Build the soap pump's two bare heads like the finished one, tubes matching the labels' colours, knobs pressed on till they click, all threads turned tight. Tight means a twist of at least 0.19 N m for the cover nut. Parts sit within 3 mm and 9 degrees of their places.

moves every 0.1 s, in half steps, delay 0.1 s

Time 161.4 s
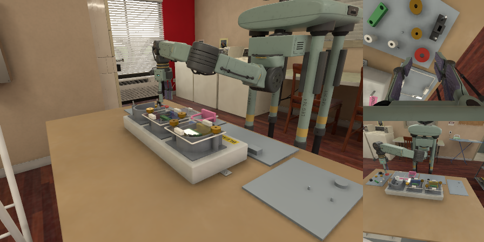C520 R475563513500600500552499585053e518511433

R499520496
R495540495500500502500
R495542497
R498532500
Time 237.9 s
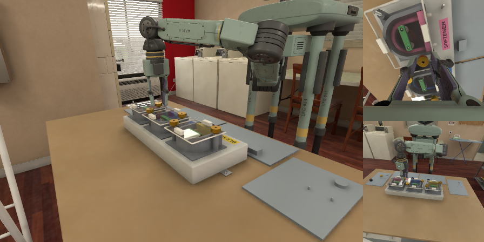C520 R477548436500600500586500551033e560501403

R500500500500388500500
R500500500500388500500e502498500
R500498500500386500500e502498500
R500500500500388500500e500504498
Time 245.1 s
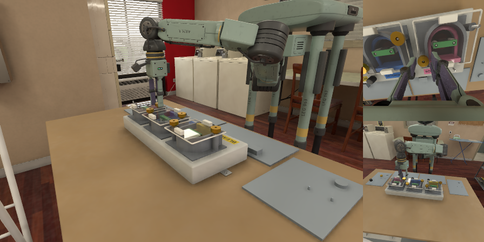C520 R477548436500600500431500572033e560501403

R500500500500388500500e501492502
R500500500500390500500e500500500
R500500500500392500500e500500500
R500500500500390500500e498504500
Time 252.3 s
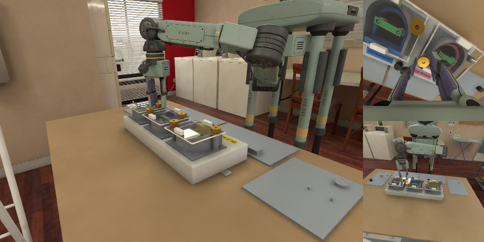C520 R477548436500600500420500561033e559505402

R500500502500608500500
R500502502500610500500
R500500502500610500500e496508499
R500500502500612500500
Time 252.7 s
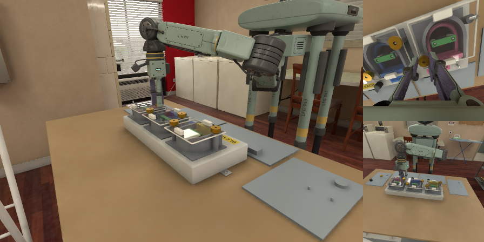C520 R477548436500600500501500600025e557509401

R500500502500610500500e496508499
R500500502500608500500e502496500
R500500502500592500500
R500500502500574500500
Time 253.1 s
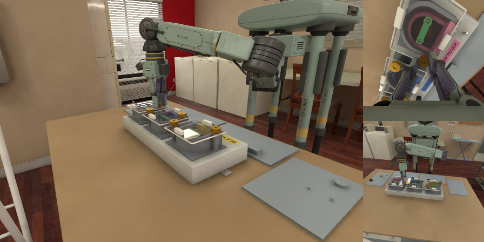C520 R476548436500600500567500574024e556510400

R501500502500568500500e502496500
R501500502500566500500e507482504
R501500502500564500500
R501500502500566500500
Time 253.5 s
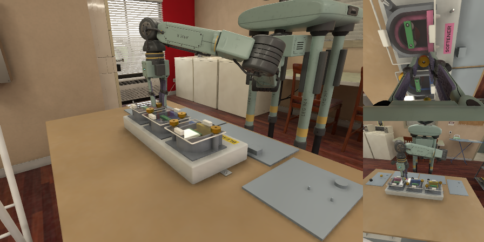C520 R476548436500600500595500533024e557510401

R501500502500564500500e499508498
R501500502500564500500e506488501
R501500502500564500500
R501500502500564500500
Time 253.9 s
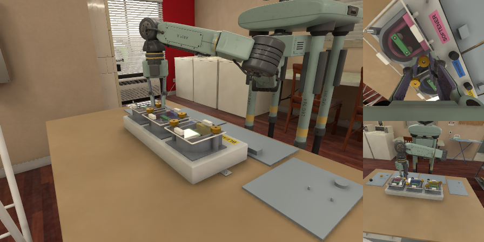C520 R476548436500600500599500490024e557510401

R501500502500564500500
R502500500500566500500e504494501
R502500500500564500500e507480504
R502500500500564500500
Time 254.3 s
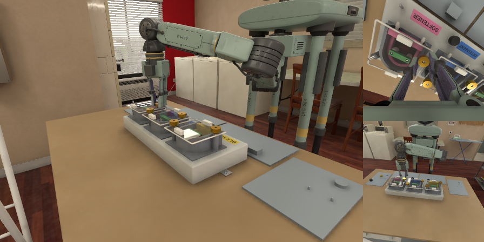C520 R476548436500600500580500440024e557509401

R502500500500564500500
R502500500500564500500
R500500500500484500500
hold
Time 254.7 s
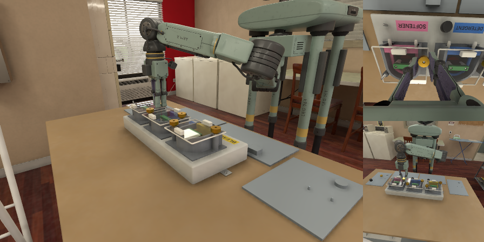C520 R476548436500600500568500427024e556511400

hold
hold
hold
R500500500500512500500
R500500498500526500500
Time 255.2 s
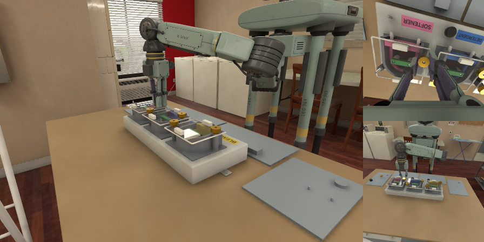C520 R476548436500600500572500431024e556511400

R500500498500534500500
R500500500500536500500e501492502
R500500500500532500500e507480504
R499500498500526500500
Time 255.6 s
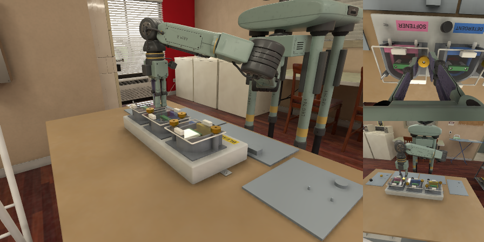C520 R476548436500600500553501415024e557509401

R499500498500516500500
hold
hold
R500500500500500500500
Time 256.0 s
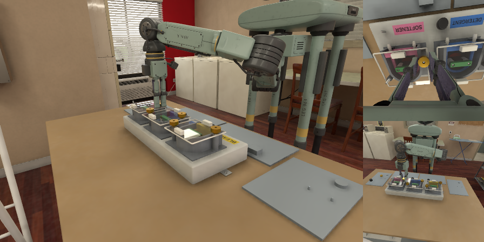C520 R477548436500600501547501412024e557509401

hold
hold
hold
R500500500500500500510
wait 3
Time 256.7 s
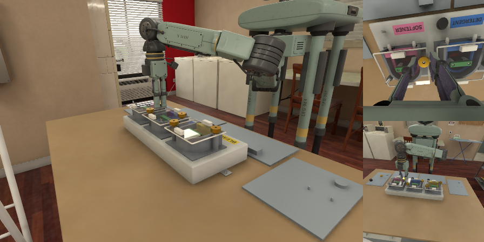C520 R477548436500600501547501412034e557509401

hold
hold
R500478502498498501500
R495458511498492501500
R489462543500478500500
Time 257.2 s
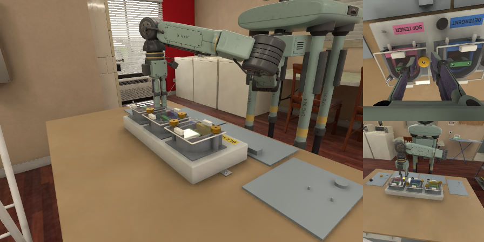C520 R476544437499600500549500413034e556507402

R484482572500466500503
R480494590498462500500
R482498590500462500500
R481502592500460500500
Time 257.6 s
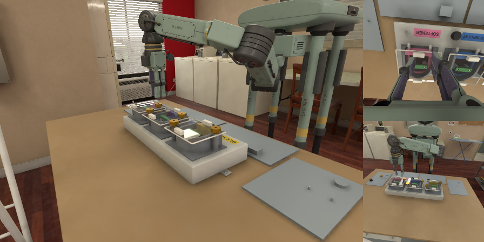C520 R473541452500600499568499427037e548501409

R481502594500460500500
R481506594500460500500e448492543
R482512590502460500500e445510538
R482524588502460500500e449508539
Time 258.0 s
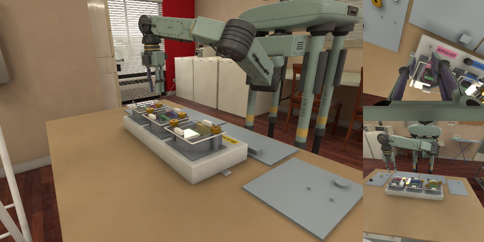C520 R469542472500600498587499451037e536499419

R481530586501460502500e453504542
R483534584500460502500e447524540
R484540581500460500500e449530541
R481546584502460500500
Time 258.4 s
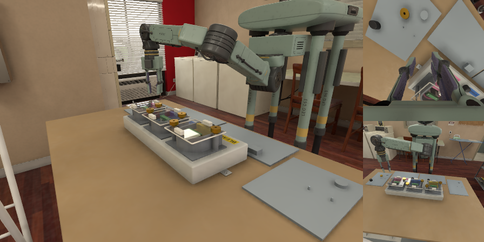C520 R466549491501600499598499479037e525503428

R482542582501460502500
R484542581501460502500
R486540575500464500500
R487532561500472500500
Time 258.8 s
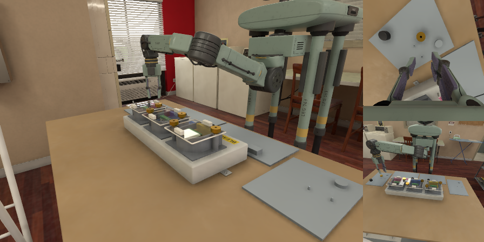C520 R462559509501600499600499509037e516504440

R491522543502478500500
R495512521501488502500
hold
hold
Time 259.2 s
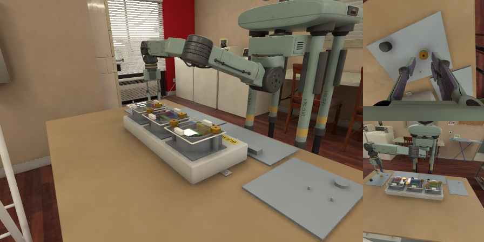C520 R460563517501600499597500522037e514505445

hold
R500522500502500500500
R500544500
R500548500502500500500
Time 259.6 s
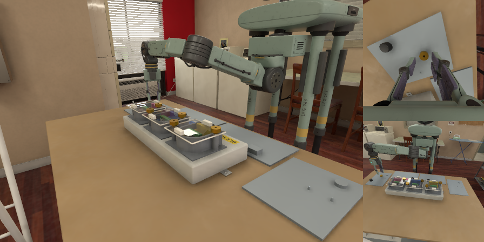C520 R460567517500600500597500522037e513507444

R500536500
R502518500
hold
hold
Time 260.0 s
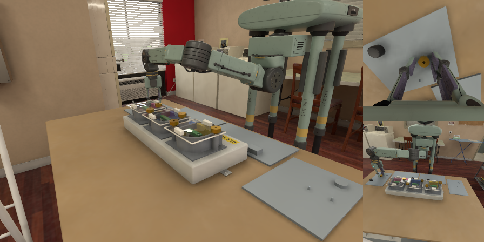C520 R460572517500600500598500522037e513510443

R500500500500500500480
hold
hold
hold
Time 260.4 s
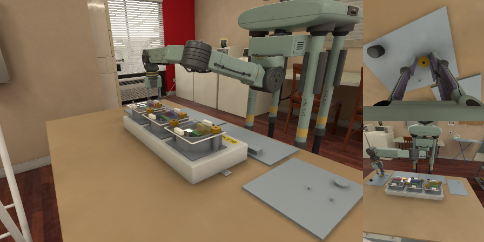C520 R460572517500600500598500522026e513510443

hold
hold
hold
R500500500500500500490
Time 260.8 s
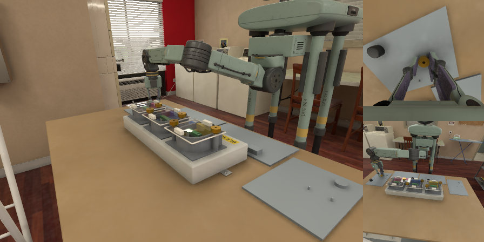C520 R460572517500600500598500522024e513510443

hold
hold
hold
hold
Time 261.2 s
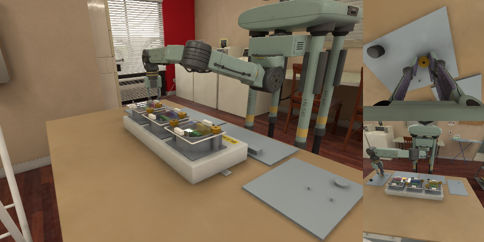C520 R460572517500600500598500522024e513510443

R499476498500488500500
R498456493500474500500
R497450481500450500500e506494491
R494456466500426500500e511494482
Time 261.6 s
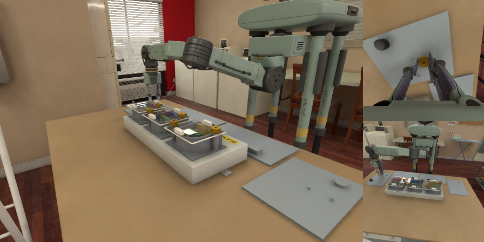C520 R460564514500600501587500549024e514507442

R493466453500416498500e517482480
R492470449500416500500e517494473
R493472447498416500500e514500475
R491476446498416500500
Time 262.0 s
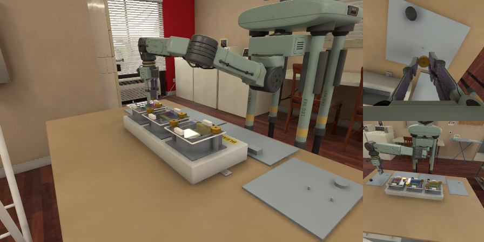C520 R458558504500600500548500588024e518506436

R491476446500416500500
R492474449500416500500e518494478
R493474447500414500500e516500477
R491476446500414500500e519488482
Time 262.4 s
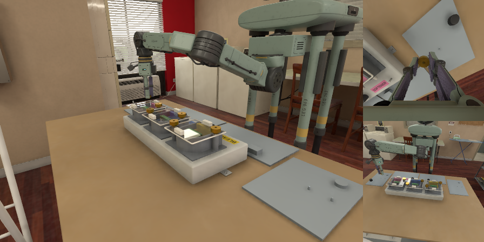C520 R456553493500600500486500599024e522503431

R491474446500416500500e522478487
R491474446498416500500e514496485
R491474446498414500500e512500484
R491476446500416500500
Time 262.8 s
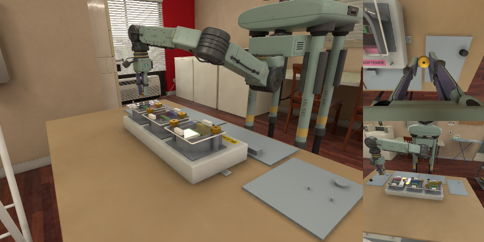C520 R454547481500600500430500571024e526501428

R492474449500414500500
R493476447500416500500e515490489
R491480446500418500500e509504488
R491482444500416500500e511496490
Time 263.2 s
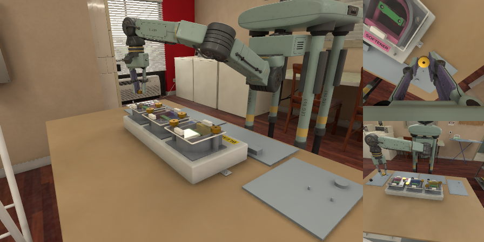C520 R452541468500600500400500506024e529499426

R491482444500416500500
R491484444500416500500
R490492442498416500500
R491498444498420500500
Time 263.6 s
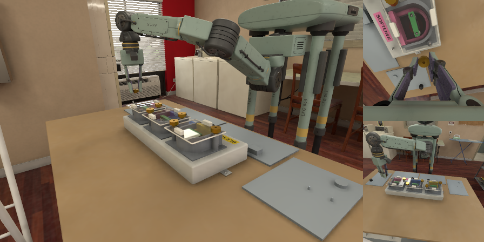C520 R450539455501600500416500446024e532496425

R493508461500438500500
R495516478500460502500
R498522491500480502500
R501520496
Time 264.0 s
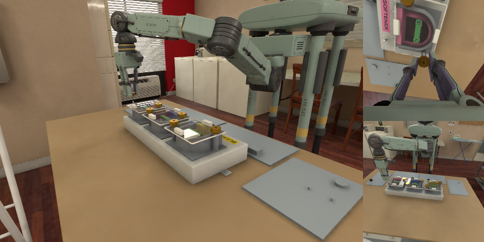C520 R449542451500600500433500426024e534496423

hold
R500502500
hold
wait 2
R500504502500500498500
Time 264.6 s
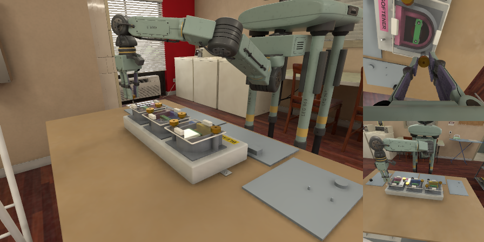C520 R449543451500600500433500426024e534496423

R501508502
R501510502
R500508500
R500508500
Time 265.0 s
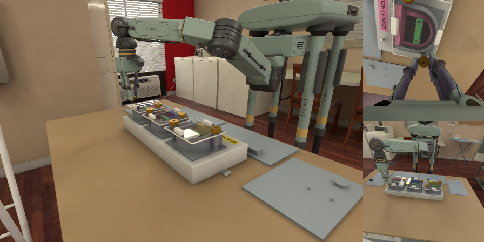C520 R449545451501600500433500426024e534497422

R500510500
R500510500
R500508500
R500504500
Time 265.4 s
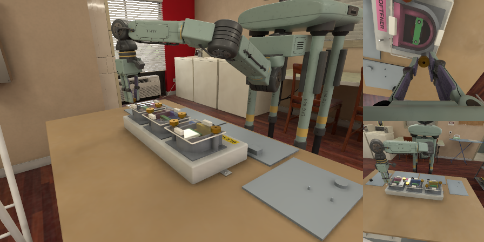C520 R449547451501600500433500426024e534497422

hold
hold
R500502500500512500500
R500502500500534500500
